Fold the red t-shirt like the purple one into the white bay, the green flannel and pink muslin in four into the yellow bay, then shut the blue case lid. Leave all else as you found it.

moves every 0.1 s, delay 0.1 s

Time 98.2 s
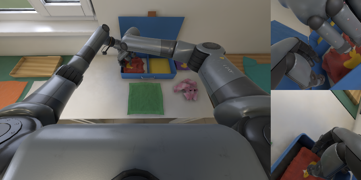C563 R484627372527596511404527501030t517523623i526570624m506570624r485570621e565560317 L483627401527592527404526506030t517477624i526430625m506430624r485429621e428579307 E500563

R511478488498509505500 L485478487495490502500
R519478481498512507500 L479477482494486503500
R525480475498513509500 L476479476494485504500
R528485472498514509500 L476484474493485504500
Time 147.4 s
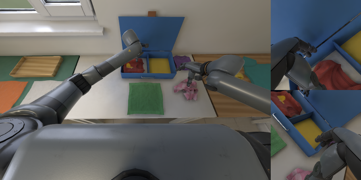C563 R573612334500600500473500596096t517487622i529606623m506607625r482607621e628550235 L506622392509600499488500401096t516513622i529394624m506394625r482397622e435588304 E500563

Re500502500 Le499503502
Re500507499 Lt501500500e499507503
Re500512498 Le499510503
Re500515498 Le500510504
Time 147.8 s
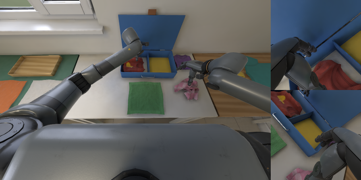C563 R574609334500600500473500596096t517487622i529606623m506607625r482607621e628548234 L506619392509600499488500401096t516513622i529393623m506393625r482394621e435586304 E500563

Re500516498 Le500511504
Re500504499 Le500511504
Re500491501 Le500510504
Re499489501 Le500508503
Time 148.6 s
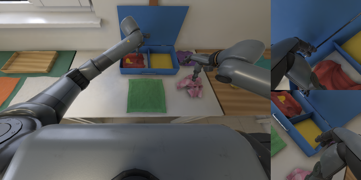C563 R573598334500600500473500596096t517487622i529606623m506607625r482607621e628539234 L506608392509600499488500401096t517513622i529393623m506393625r482394621e434583307 E500563

hold
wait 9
L501501501500499500500t500489502i500504502m500504500r500504500
L502503502500499501500t500484502i499510502m500510500r501509500
L503504503500499502500t500483501i499511501m500512500r501511500
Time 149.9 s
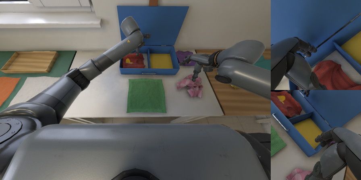C563 R573599334500600500473500596096t517487622i529606623m506607625r482607621e628539234 L506609392509600499488500401095t517508623i529396624m506395625r482396622e435583307 E500563

L504505503500499502500t500488500i499512500m500512500r501511499
L505505504500499502500t500489500i499510500m500512500r501511500
L505505504500498502500t500487500i499511500m500512500r501511500
L505505504501498502500t500491500i499511500m500512500r501512500
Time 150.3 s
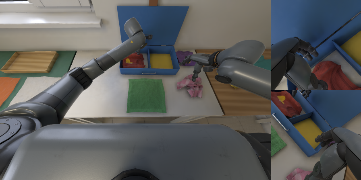C563 R573599334500600500473500596096t517487622i529606623m506607625r482607621e628539234 L508611394505600499490500400063t517491624i527411625m506411625r484410621e438582308 E500563

L505506504501499502500t500494500i499510500m500512500r501512500
L504506504500499502500i500504500m500505500r500505500
L504505504500499502500t500498500i500505500m500505500r500505500
L504505504500499502500i500503500m500501500
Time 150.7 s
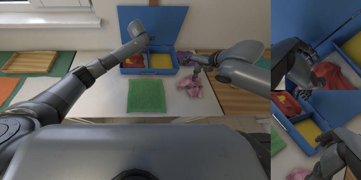C563 R573599334500600500473500596096t517487622i529606623m506607625r482607621e628539234 L510614396502600499492500400044t517483624i526421625m506423625r485422621e441581309 E500563

L504506504501498502500t501489498i499508499m500504499
L505505504t500498500i500502500m500501500
L505505504500499501500t500501500
L504506504500498502500
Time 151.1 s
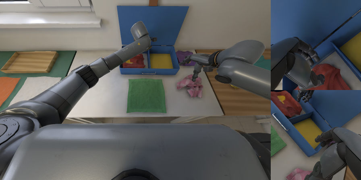C563 R573599334500600500473500596096t517487622i529606623m506607625r482607621e628539234 L512616398500600500494500400035t517477623i526427625m506425624r485424621e445580309 E500563

L505506504500498502500i500499500
L504504504500499502500
L502503502
L501501501
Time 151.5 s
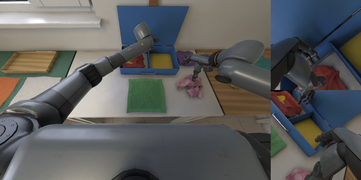C563 R573599334500600500473500596096t517487622i529606623m506607625r482607621e628539234 L513618399497600500496500400039t517481623i526425625m506425625r485424621e450579310 E500563

hold
hold
hold
L500506500
L500512500
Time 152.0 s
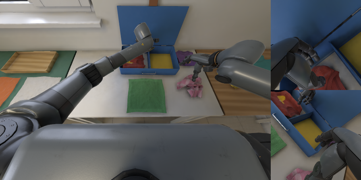C563 R573599334500600500473500596096t517487622i529606623m506607625r482607621e628539234 L514618400497600500496500400039t517481623i526425625m506425625r485424621e450579310 E500563

L500517500
L501520500
L501521500
L501518501
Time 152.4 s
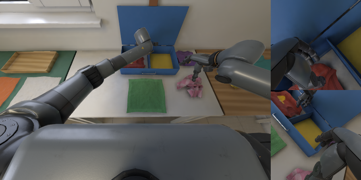C563 R573599334500600500473500596096t517487622i529606623m506607625r482607621e628539234 L514625400497600500496500400039t517481623i526425625m506425625r485424621e452580309 E500563

L500515501
L500513500
L500511499
L500509499
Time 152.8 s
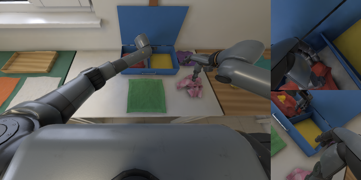C563 R573599334500600500473500596096t517487622i529606623m506607625r482607621e628539234 L514633400497600500496500400039t517481623i526425625m506425625r485424621e454582308 E500563

L500507500
L500506500
L499505500
hold
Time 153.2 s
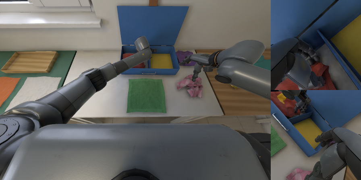C563 R573599334500600500473500596096t517487622i529606623m506607625r482607621e628539234 L514635400497600500496500400039t517481623i526425625m506425624r485424621e454583307 E500563

hold
Lm500499501
Lt500497500i500503500m500502501r500503500
Lt500495500i499506500m500504501r500505500
hold
